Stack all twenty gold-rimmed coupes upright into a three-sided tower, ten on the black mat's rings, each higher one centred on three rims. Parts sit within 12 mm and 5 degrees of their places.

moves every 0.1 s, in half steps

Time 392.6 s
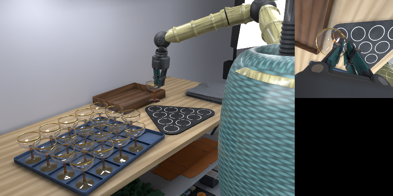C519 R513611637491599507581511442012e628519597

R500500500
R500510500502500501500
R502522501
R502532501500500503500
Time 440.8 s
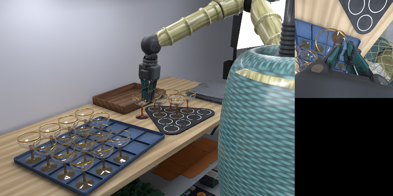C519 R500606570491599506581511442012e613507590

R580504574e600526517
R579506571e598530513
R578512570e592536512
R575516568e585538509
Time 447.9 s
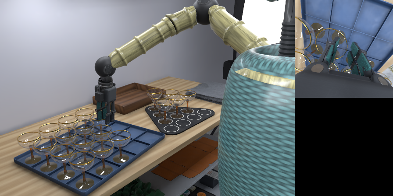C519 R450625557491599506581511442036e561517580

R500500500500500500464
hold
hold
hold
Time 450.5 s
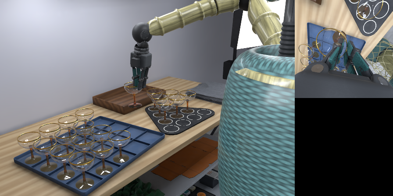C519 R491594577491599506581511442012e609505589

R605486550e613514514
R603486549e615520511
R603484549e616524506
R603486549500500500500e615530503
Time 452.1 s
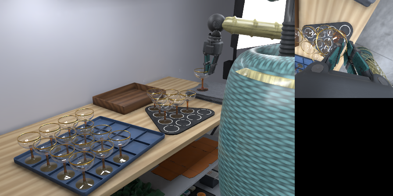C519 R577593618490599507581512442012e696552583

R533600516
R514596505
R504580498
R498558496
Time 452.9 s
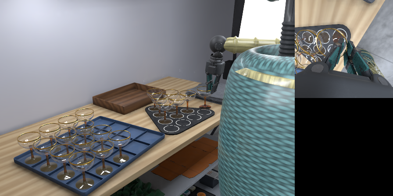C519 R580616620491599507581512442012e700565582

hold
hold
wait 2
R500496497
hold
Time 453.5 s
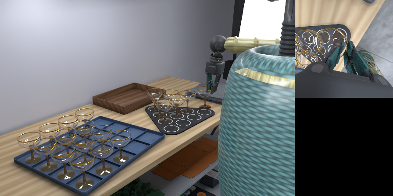C519 R580616620491599507581512442012e700565582

hold
hold
R500510500500500503500
R503522500502500504500
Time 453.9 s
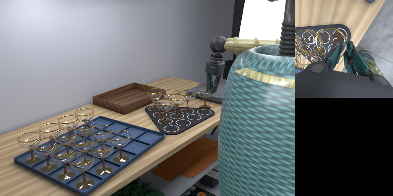C519 R580618620489599507580513442012e701565582

R503530500
R500528500503500502500
R498522499
R500514497
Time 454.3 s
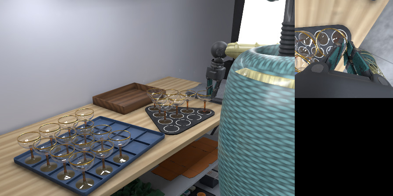C519 R580623620488599509580514442012e702569581

R500506497
hold
hold
R498500499498500499524
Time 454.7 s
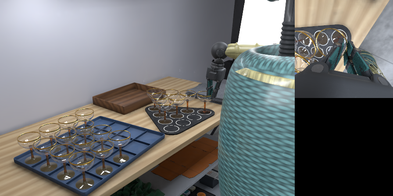C519 R580624620488599509580515442012e702569581

hold
hold
hold
hold
hold
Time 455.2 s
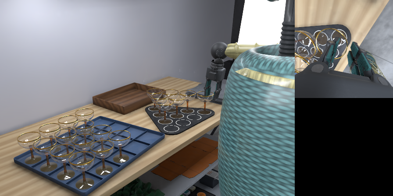C519 R580624620489599508580514442036e702569581

R498478499
R495456497
R473440490
R447440482
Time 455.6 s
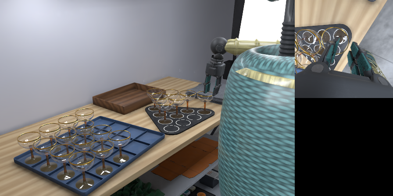C519 R578616619488599508580514442036e700564582

R418456474e435406533
R401480467e416400536
R395494465
R395496465
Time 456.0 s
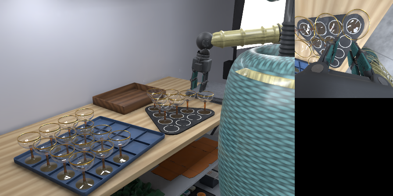C519 R558611613489599508580514442036e683543589

R397498466
R397500466499500502500e392434524
R395498465e390446520
R394498466e388452516
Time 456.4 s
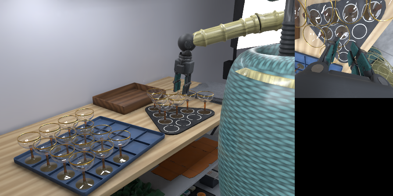C519 R536610605490599508580513442036e659527594

R394498466500500500500e389456512
R394498466e387462508
R395498465e389470505
R397496466499500502500e392474500
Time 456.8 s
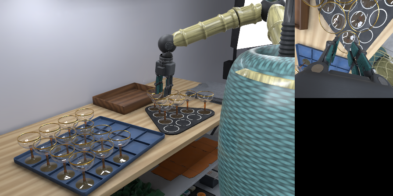C519 R513610598491599508581512442036e634518596

R396496468e392480497
R394498466e391486494
R394498466e392488490
R396498468500500500500e394492486
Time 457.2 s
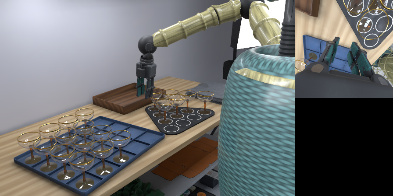C519 R491609591491599507581512442036e610514594

R396496468e395496482
R396498468e397500479
R394498466e399504477
R396498468e401508474
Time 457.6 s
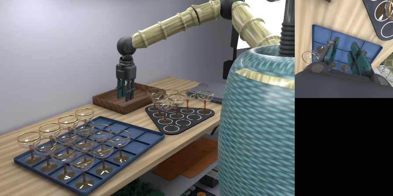C519 R468609583491599507581511442036e587514590

R396498468499500502500e402512472
R396498468e403514468
R397500469e405516464
R400502468502500501500e408522464
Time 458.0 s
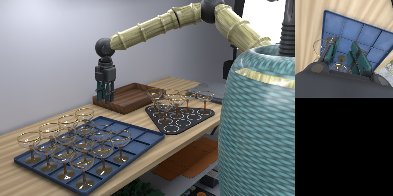C519 R446609576491599506581510442036e566517583

R414508473
R431516480
R456522489
R478522497
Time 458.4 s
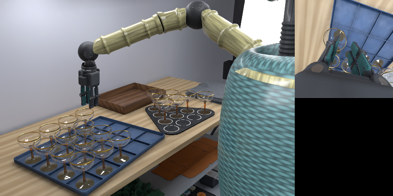C519 R431612571492599506581510442036e551522576

R493514500
hold
R500498500
hold
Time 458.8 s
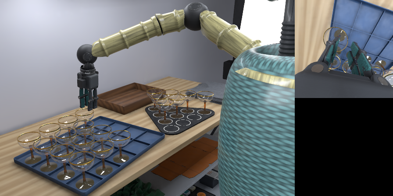C519 R430614571491599506581511442036e550522576

hold
hold
R502500501
hold
hold
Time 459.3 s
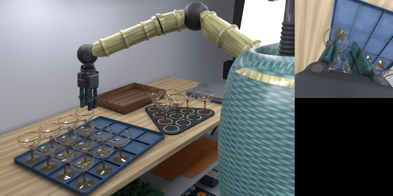C519 R430614571491599506581511442036e551522576

R500500500
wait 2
R500514500
R500528500
R500540500e493524507
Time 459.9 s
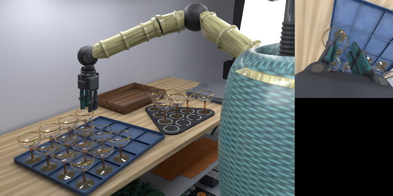C519 R430617571491599506581511442036e550524576

R500544500
R500538500
R500522500
R501510498
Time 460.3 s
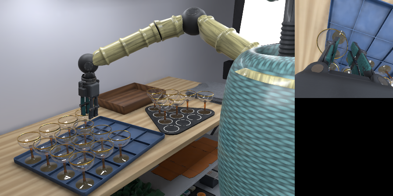C519 R430624572491599506581511442036e549528577

hold
hold
R500500500500500500464
hold
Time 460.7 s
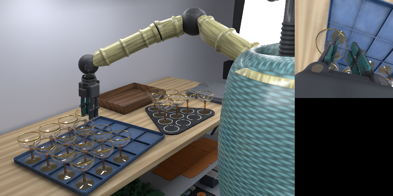C519 R430625572491599506581511442036e549528577

hold
hold
hold
hold
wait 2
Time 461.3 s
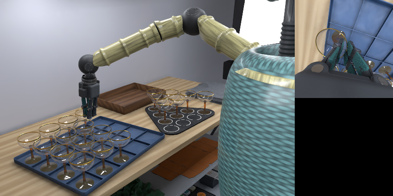C519 R430625572491599507581511442012e549528577

R500484500
R500462500
R503432500e514474498
R510412500e526464499
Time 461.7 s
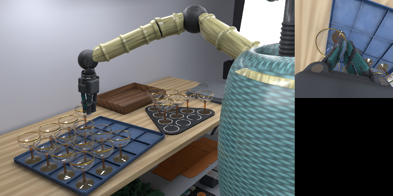C519 R430617572491599506581511442012e550524577

R536412508e547454506
R563424515e569452517
R590448522e588456528
R603468524e596466534
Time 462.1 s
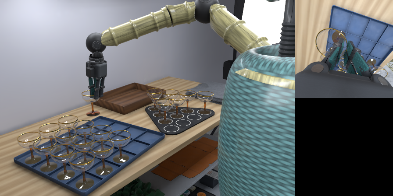C519 R443602574490599507581512442012e564514580

R606480526e601474535
R607482525e603480531
R607482525e605484528
R609482526e606486524
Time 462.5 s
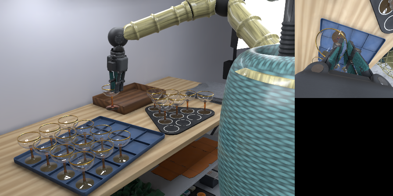C519 R465598580490599507581512442012e587510587

R607482525e608490520
R607484525e610496517
R607484525e610500514
R607482525e612502511
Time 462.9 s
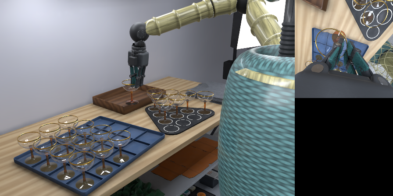C519 R488594586490599507581512442012e610508591

R607480525e612508508
R607482525500498500500e614514505
R607484525e615520501
R607482525501500498500e614526498
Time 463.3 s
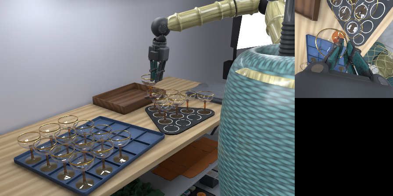C519 R511590591489599507581513443012e635511592

R607482525
R605482525
R605484525500500500500
R607486525e611558488
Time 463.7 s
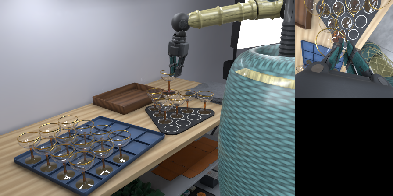C519 R534586597489599507581513442012e660519590

R609494526e607570488
R605508525e601578486
R593536522
R579562517
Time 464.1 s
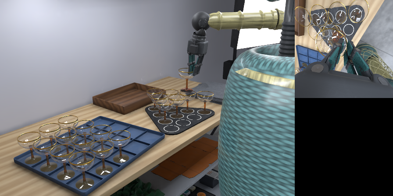C519 R556588602489599507581513442012e682536587

R554586511
R530598506
R512592501
R504574498
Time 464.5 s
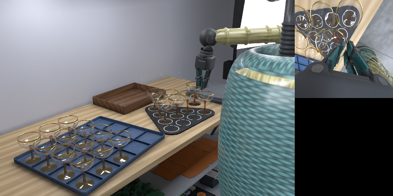C519 R564608604490599507581512442012e689548587

R502554497
R500534497
R498518499
hold
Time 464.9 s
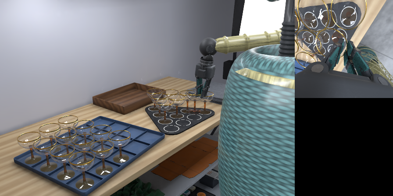C519 R564617604490599507581512442012e689550587

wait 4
R500498497
hold
hold
R498498499
hold
